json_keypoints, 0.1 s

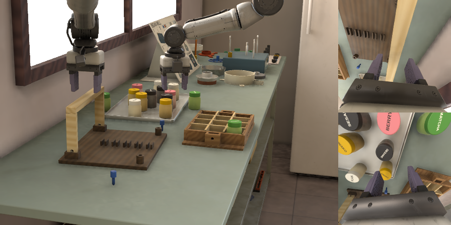R 161 -120 109, 0 0 -100, -72 -69 0, 59. L 198 310 179, 1 0 -100, 93 36 0, 55. Base. Camera -807 1523 539, 50 -83 -27, -85 -52 2
{"right": {"points": [161.3, -120.7, 228.7, 189.9, -93.0, 108.7, 132.7, -147.8, 108.6]}, "left": {"points": [197.7, 309.5, 299.0, 233.2, 322.9, 179.2, 163.5, 296.1, 178.9]}, "base": [0.0, 0.0, 0.000]}

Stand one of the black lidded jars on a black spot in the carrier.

{"right": {"points": [194.9, -138.9, 226.7, 224.4, -112.2, 106.8, 165.3, -164.9, 106.6]}, "left": {"points": [197.7, 309.9, 299.4, 233.1, 323.3, 179.5, 163.4, 296.4, 179.2]}}
